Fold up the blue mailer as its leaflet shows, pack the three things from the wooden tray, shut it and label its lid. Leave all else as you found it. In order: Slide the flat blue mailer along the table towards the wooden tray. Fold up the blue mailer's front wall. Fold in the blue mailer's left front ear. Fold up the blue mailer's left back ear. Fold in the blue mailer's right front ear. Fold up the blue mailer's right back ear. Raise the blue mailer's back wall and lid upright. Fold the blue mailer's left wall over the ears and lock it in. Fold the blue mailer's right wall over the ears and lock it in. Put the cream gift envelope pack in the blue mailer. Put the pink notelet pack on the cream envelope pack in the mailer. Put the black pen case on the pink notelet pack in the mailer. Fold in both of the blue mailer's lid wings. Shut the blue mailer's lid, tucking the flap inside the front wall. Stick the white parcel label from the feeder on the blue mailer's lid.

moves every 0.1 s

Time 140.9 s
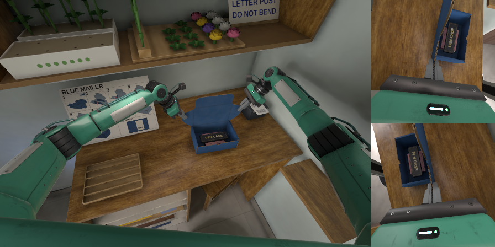C550 R568652403446584494490500599002e603599314 L498652391553584513525500403002e401608321

R500499490501517500500e525514479 L502499492500483500500
R500499489500518500500 L503499490500482500500
R499499490500519500500 L503499490500481500500
R498499492500519500500 L503499492500481500500
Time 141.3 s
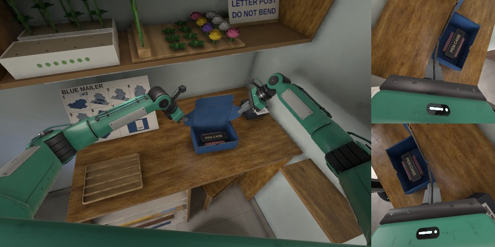C550 R568652400447584510518500598002e614605304 L499652388547584528551501414002e398610318

R498499492500519500500 L503499494499481500500
R498499492500519500500 L504499494499481500500
R497499492501518500500 L505499494500481500500
R496499493501518500500 L505499494500481500500
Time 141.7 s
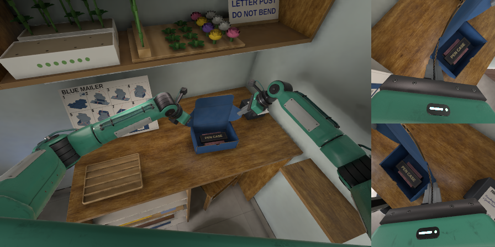C550 R567652397452584525545500589002e621609295 L501652386537584541573501432002e400614317

R496499493500519500500 L505499494499482500500
R495499493500519500500 L505499495499482500500
R495499494500518500500e505503491 L505500496499481500500
R494499494500518500500e504502493 L506500496500481500500
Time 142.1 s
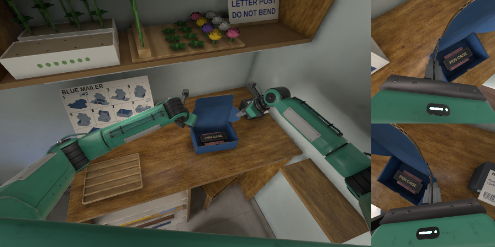C550 R565652395461584537569500573002e624612290 L503652384524584549590500456002e406618316

R494499494501518501500 L506499496500482500500
R494499494500518501500 L506499496499482500500
R493498495500519500500 L506500497499482500500
R493499496500519500500 L506500498499482500500
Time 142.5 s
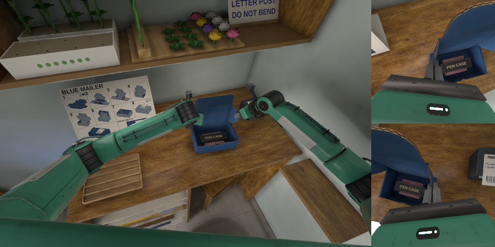C550 R563652393472584546585500553002e625614287 L506652383511584554598500480002e416622317

R492499496500518501500 L506500498499481500500
R492498496501518500500 L507499498500481500500e527502503
R492498496501518500500 L507499499500482500500e526500504
R492499496501518501500 L506500499500483500500
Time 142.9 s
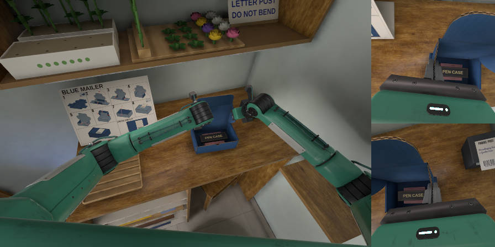C550 R560652392488584553597500523002e621618287 L509652383493583555599500512002e427623318

R494502494506515502500 L505502496505485500500
R495503492511511503500 L505505492511489501500
R498505489515506504500 L503506489515494502500
R500507488517502504500 L502508488516498503500
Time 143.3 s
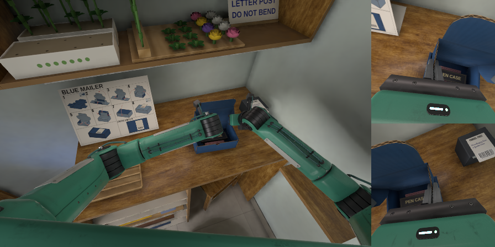C550 R559654388493572569600502508002e620625280 L511654380483572567596499527002e433627315

R501508489518500503500 L501509489517500503500
R501509490518499503500 L500510490518501503500
R501509491518499503500 L500511491517501504500e497505494
R501509491518499503500 L500511491517502504500e498504496
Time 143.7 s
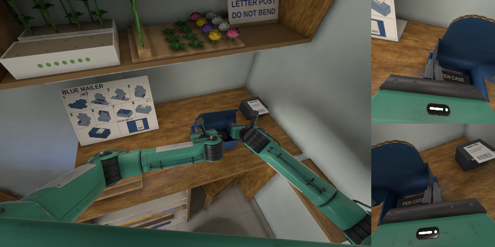C549 R560659385489550586599503511002e622632265 L512659377480550584597497524002e432630312

R501509492517498502500 L499511492516503504500
R501509494516497501500 L498511493515503505500
R501508495514497500500 L498510494513503504500
R500507496511498500500 L498508495511502503500
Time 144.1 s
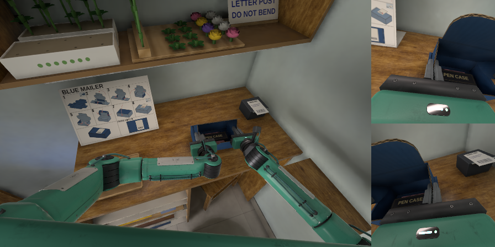C549 R561663383484529594599501516002e616641251 L512663374482530594598499519002e431633310

R500504497506499500500 L498505497506501502500
hold
hold
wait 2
R498498499
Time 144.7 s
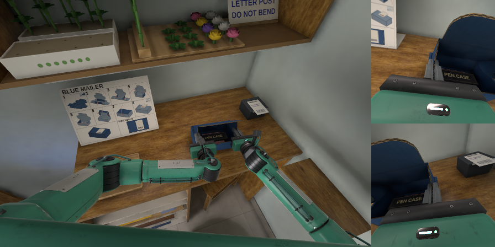C549 R561664382484525595599501517002e613644247 L512664374482526595598499519002e431633309

R498497498
hold
hold
hold
R499499499500500501514
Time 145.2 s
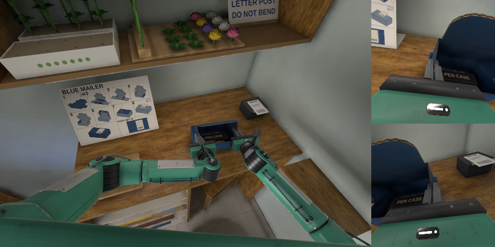C549 R561663382484526595599501516002e613644247 L512664374482526595598499519002e431633309

hold
hold
L499500500500500500500
hold
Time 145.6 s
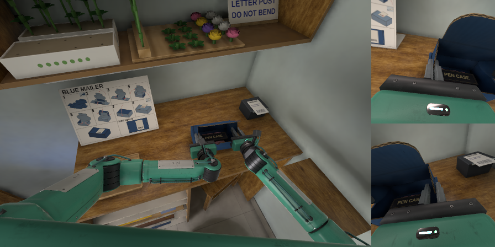C549 R561663382484525595599501516016e612644247 L512664374482526595598499519002e431633309

hold
R502496490
R509492475500499499500e520489484
R510485469498496496503e535477486
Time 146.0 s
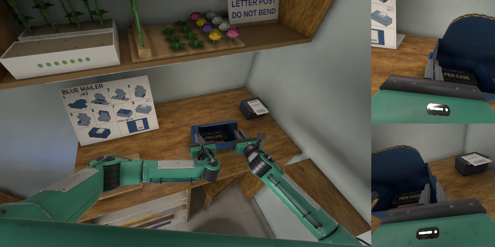C549 R564661375483526595598500517017e617642243 L512664374482526595598499519002e432633309

R506479474496492493500e545464501
R500477482494490490503
R495478490493488488500
R493478493493487488503
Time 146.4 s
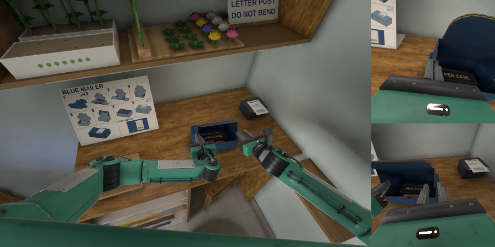C549 R563652369474538589594488533025e635625248 L512664374482526595598499519002e431633309

R494478494493487488500
R495479493493488488503
R495479493493488488500
R495478493493487488503
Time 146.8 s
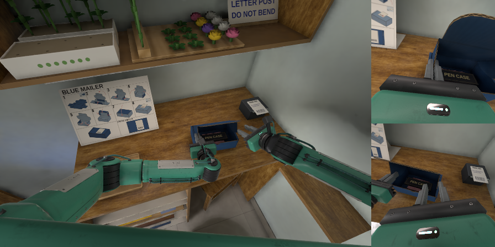C549 R562643366467552578583476551031e646605259 L512664374482526595598500519002e431633309

R495478493493487488500
R495479493492488488503
R494480494492488489500
R493483497493488489503
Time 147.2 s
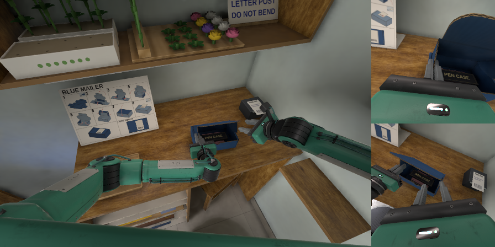C549 R560634364464567565567470568037e650591266 L512664374482526595598500519002e431633309

R490487500493488488500
R487492503493488488503
R485495505493487488500
R484496506493487488503
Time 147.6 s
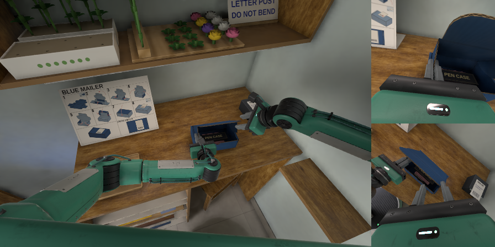C549 R555631365466579550546468582043e646587278 L512664374482526595598500519002e431633309

R484496506493488488500
R484496507493489488504
R484496507493488488500
R485496507494488488500
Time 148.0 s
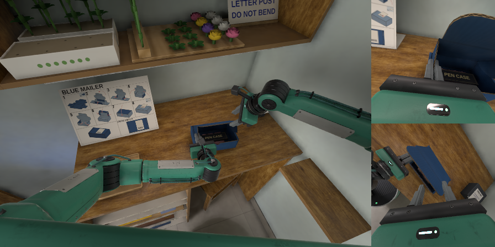C549 R548629369473589536525471592047e638584292 L512664374482526595598500519002e431633309

R486496507494488488500e477489531
R485495507493488488506
R485495507493489488500
R486496507494489489503
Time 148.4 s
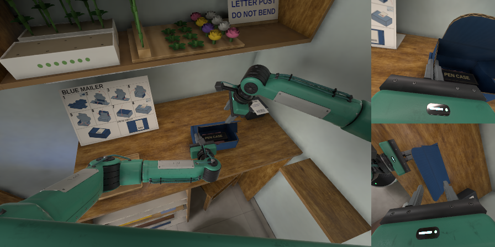C549 R542628372484596522503478598056e627579305 L512664374482526595598500519002e431633309

R486496506494488489500
R481500508494489489500
R473508512494490490500
R468517514496493493500
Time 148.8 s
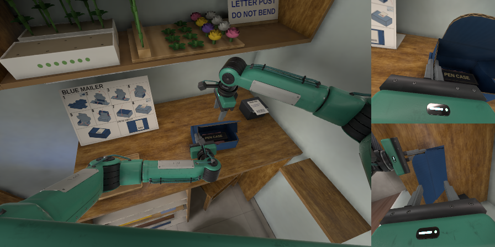C549 R535629376495599512486488598056e613577317 L512664374482526595598500519002e431633309

R468522513499497496500
R477521505499500499503
R491516495498500500500
R501513488498500500500
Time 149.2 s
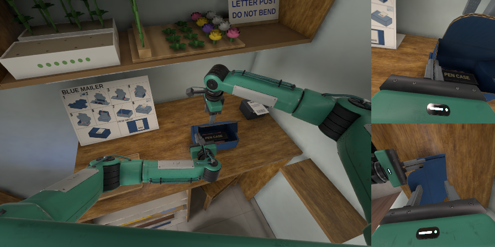C550 R526639378498600508482492598059e603581321 L512664373482526595598500518002e432633309

R502514488e502505498
R502517488
R502520487
R501522490
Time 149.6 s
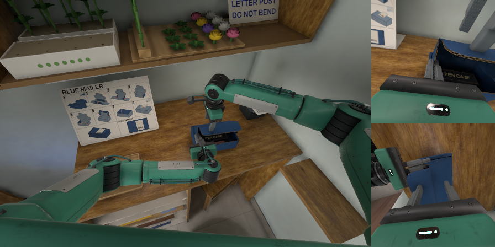C550 R527646374498600507483492598058e605583320 L512664373483525595598500518002e432633309

R500521497
R499519502
R498517506
R499508504
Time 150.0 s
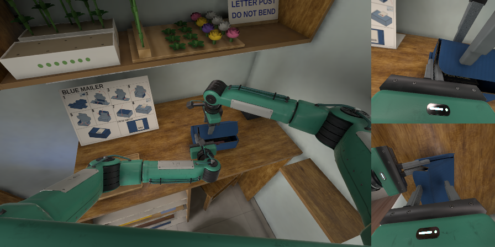C549 R526652376499600507483493598059e603587320 L512664374482525595598499518002e431633309

R501495495
R502489491
R501493494
R500498497500500500500
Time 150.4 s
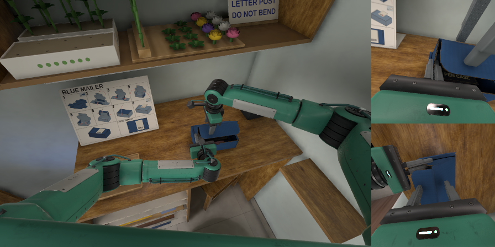C549 R527650373499600507483493598059e604586319 L512664374482526595598499519002e431633309

hold
hold
L499499499501500500512
hold
hold
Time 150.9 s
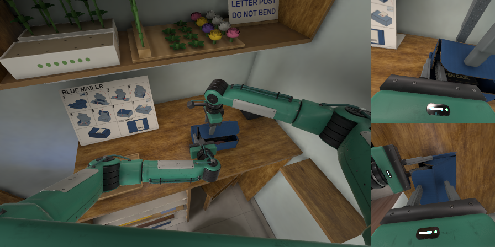C550 R527650373499600507483493598059e604586319 L512664374482525595598499519014e431633309

hold
L501497489
L503492473499500499500e500503497
L498491468495501497500e491503496
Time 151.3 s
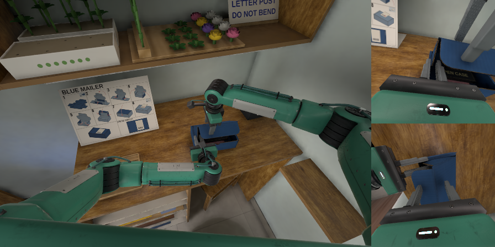C550 R527650373499600507483493598059e604586319 L513663368483526595598499518014e431634308

L486494478490503494500e475501496
L477498489487505492500e463498496
L474500497486505491500e459494497
L474500500485505490500e458492496
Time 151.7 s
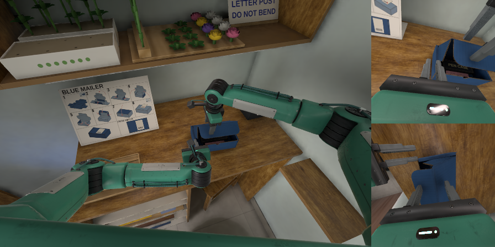C549 R527650373499600507483493598059e604586319 L506662362491542590599492514014e417633306

L474500501485505490500e458490496
L477501502486505490500e462488496
L482502506485506490500
L490504511485506491500
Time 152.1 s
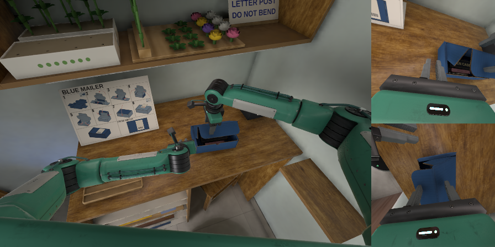C549 R527650373499600507483493598059e605586319 L495662364508564577597478509014e400628304

L496506516485505491500
L500506519485505491500
L501506519485506490500
L501506518485506490500e494485510
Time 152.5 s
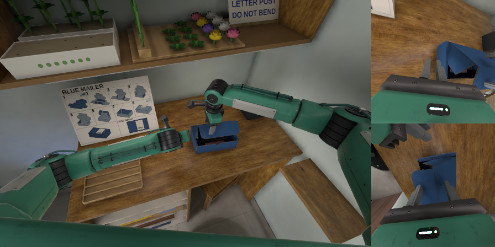C550 R527650373499600507483493598059e605586319 L494666372523577559594466507014e395623306

L500505518485505491500e496485512
L500505518485505491500e499487512
L501505517485506490500
L501504518485506490500
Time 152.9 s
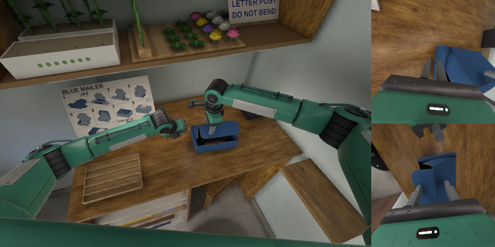C550 R527650373499600507483493598059e605586319 L494668380539584538589455509014e394617311

L501504518485505490500
L501506520485505491500
L502510522486505491500
L509515526490504492500
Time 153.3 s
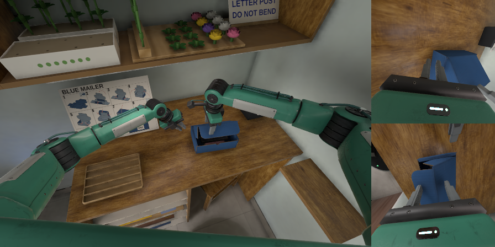C550 R527650373499600507483493598059e605586319 L495671389551584518583446512014e401616316

L517524528495502496500
L529525524
L543517514
L541508502
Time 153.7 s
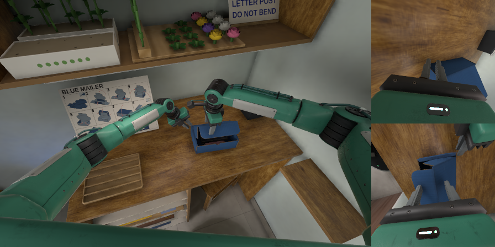C550 R527650373499600507483493598059e605586319 L504680400557582510581442514014e421617321

L527503492
L512501489e506499502
L503500493500500500500e503498502
hold
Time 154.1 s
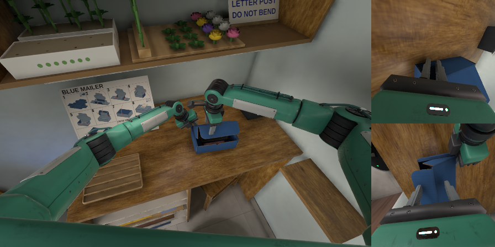C550 R527650373499600507483493598059e605586319 L515682398556582510581443514014e426617322

hold
R499509501500500500500
R498519503499500500500
R498523504
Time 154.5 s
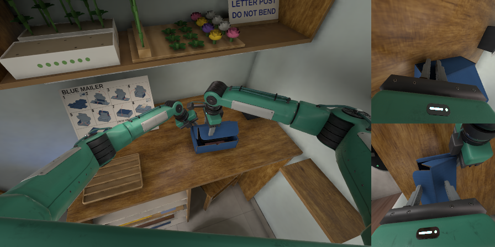C550 R527654374499600505482494598059e603588319 L514682398556582510581443514014e425618322

R498522504502501500500
R498520502509501501500e503507496
R499517500516500503500e512508491
R500514497517500504500
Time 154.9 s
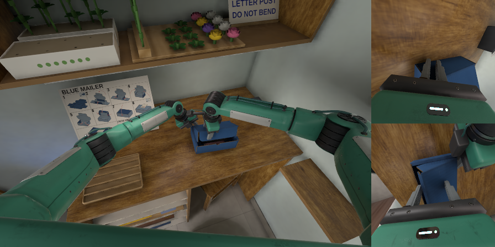C550 R526662375498599517483483597059e605591317 L515682398556582510581443514014e426618322

R501513494514500503497
R501511493503500501500
R501509492491500499510 L500499499
R501508491485500497500
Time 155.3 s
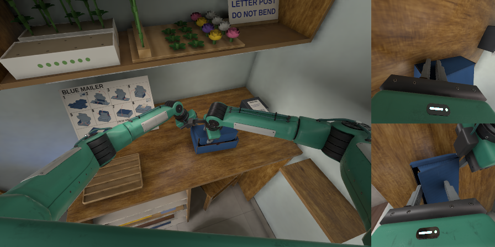C549 R526666373495597526484474595058e607594315 L515682398556582510581443514014e425618322

R501507490485500497519
R501509490490500498500
R501511491
R501512493
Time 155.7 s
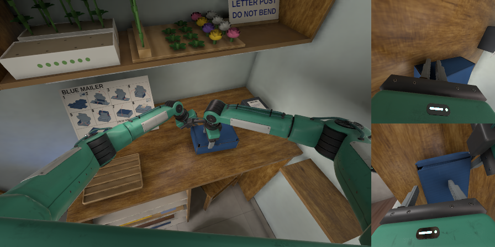C550 R527669370498600509483490598079e605595315 L515683398556582510581443514014e426618322

R501510496
R500507498
R500503498
hold
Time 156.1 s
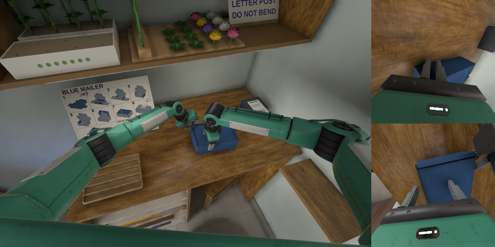C550 R527673369498600509483490598079e604596315 L515682398556582510581443514014e426618322

hold
R500503498
R500505498 L498497499
R500505498 L490488504500499500500
R500502498 L481476509500498500500
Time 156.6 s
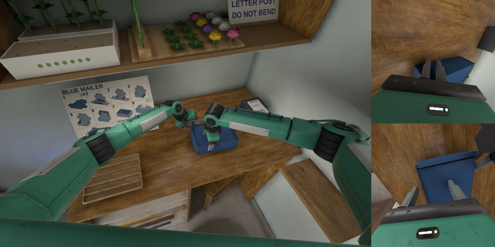C549 R527673369498599510483490598079e604597315 L513680399556582510581443515014e424617323

R501487496 L475465505
R505471495499499500494 L474460498501502500500
R517465502504498500500e519479498 L478465491503507502500
R532471511509498500494 L485474487505512504497
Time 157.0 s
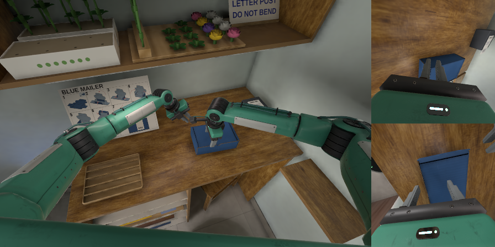C550 R529665368498599510482489598073e610591314 L504667399556582511581443513014e412612322

R542483518511499500500 L493485487506515505500
R546493523512500501494 L499494487505516505500
R547497525513500501500 L501499487505517505500
R546497525513500500494 L500498488506517505500e501493504
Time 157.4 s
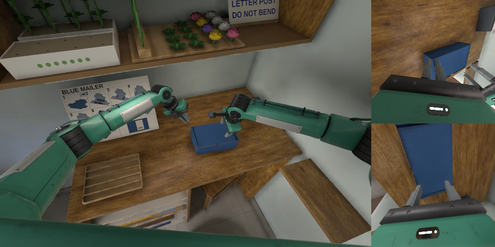C550 R550659379497595530481470594061e623587306 L501662394551586505586450486011e408609323

R545496524513501500500 L498497488506516504500e499492504
R545496524514501501494 L497497487506516504503
R545496524514500501500 L498498486506516505500
R546496524514500500494 L499497488506516505495
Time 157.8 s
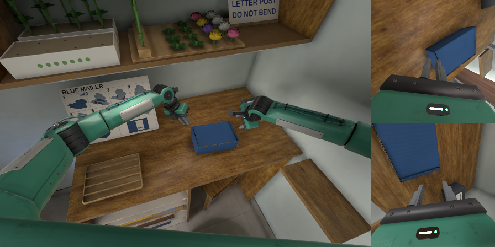C550 R568658388497589546482454587049e633587297 L500661389546589501583457463014e407606324

R546496524513500500500e514498484 L499497488506517505500
R545495524513500501494e512498486 L499498488506516505494
R546494524514500501500e510500487 L498498488507516505500
R545496523514500500494 L498498488506516504500
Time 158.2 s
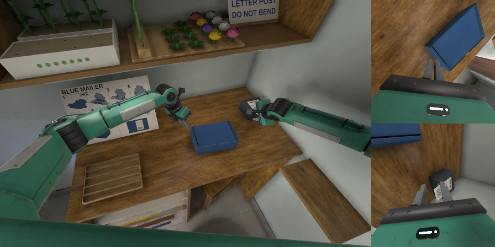C550 R591656401496576565482435574037e639586289 L500660384538592500572470438006e406604325

R544499523513500500500 L498497488506517504500
R540503522512500501500 L498497488506516505500
R525511516508501500500 L498497488506516505500
R508517509504501500500 L498498488506516505494
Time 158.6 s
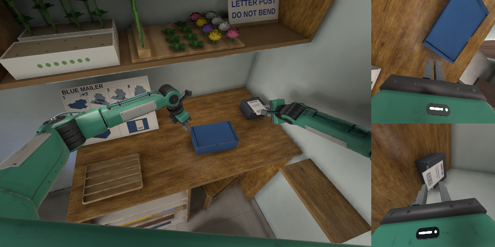C550 R608658410496564577482424563031e640589286 L499659379531595499555481419006e405602326

R499511503 L497498488506516505500
R498502500 L497497489506516504500
L498497489506516504500
L499498488506516505500
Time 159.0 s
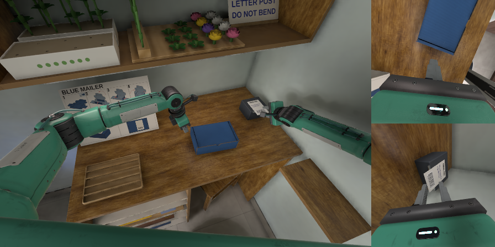C550 R609661411496563577483423562031e639592287 L499659374525597502535493406000e405600327

L499498490505514504500
L499498493504510503500e501493504
L498498496502505502500
hold
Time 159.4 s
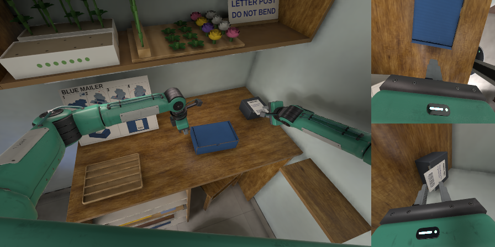C550 R608661411496563577483423562031e638592287 L499658372520598504520500402000e404597328

hold
hold
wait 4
L498499499
hold
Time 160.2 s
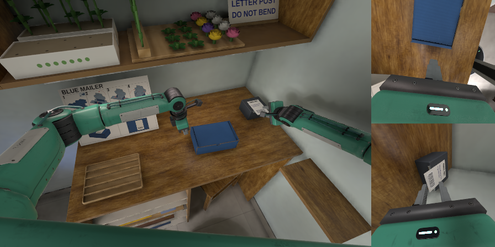C550 R608661411496563577483423562031e639591287 L498658372520598504520500402000e404597328

hold
hold
R500513504
R501525510
R498520515 L499500500
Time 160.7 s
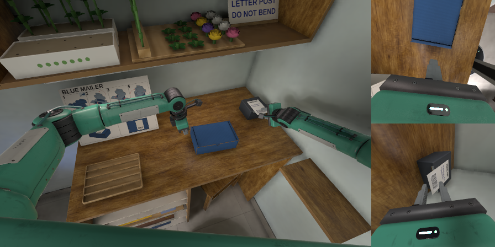C549 R609665413496563577483423562031e635594290 L498658372520598504520500402000e404597329

R495506517
R495495511
R497490503500500499486
R499490498
